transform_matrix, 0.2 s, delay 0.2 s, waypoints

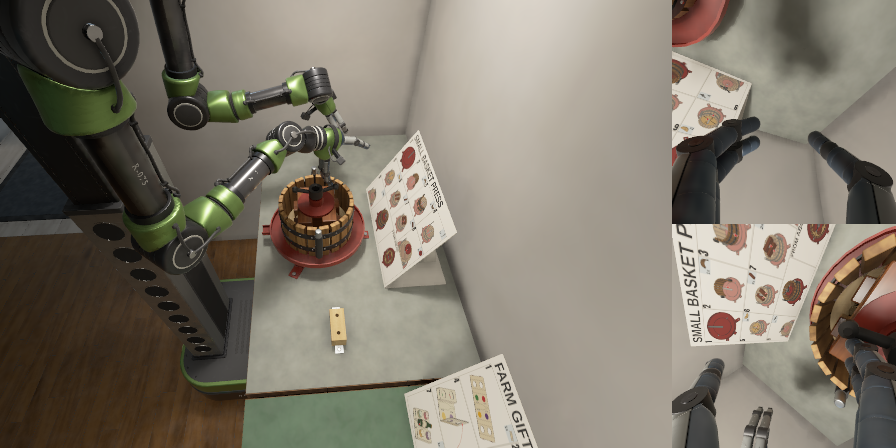R 441 122 278, 47 24 -85, -76 -38 -53, 126, tips 0 -75 145, 12 74 146, -12 75 146. L 435 353 242, 40 13 -91, -33 94 -1, 52, tips 0 35 146, 12 -34 147, -12 -34 146. Base. Camera 342 -641 950, 6 63 -78, 100 -8 1
right matrix: 0.450 -0.760 0.469 0.441 -0.893 -0.382 0.239 0.122 -0.003 -0.526 -0.851 0.278; gripper: 0.126; thumb: 0.000 -0.075 0.145; index: 0.012 0.074 0.146; middle: -0.012 0.075 0.146
left matrix: -0.854 -0.332 0.401 0.435 -0.304 0.943 0.134 0.353 -0.423 -0.007 -0.906 0.242; gripper: 0.052; thumb: 0.000 0.035 0.146; index: 0.012 -0.034 0.147; middle: -0.012 -0.034 0.146
base: 0.000 0.000 0.000

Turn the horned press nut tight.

right matrix: 0.450 -0.760 0.470 0.412 -0.893 -0.378 0.243 0.051 -0.007 -0.529 -0.849 0.277; index: 0.012 0.073 0.147; middle: -0.012 0.074 0.146
left matrix: -0.854 -0.332 0.401 0.435 -0.304 0.943 0.135 0.352 -0.423 -0.007 -0.906 0.242; gripper: 0.051; thumb: 0.000 0.034 0.146; middle: -0.012 -0.034 0.147
base: 0.001 0.000 0.000
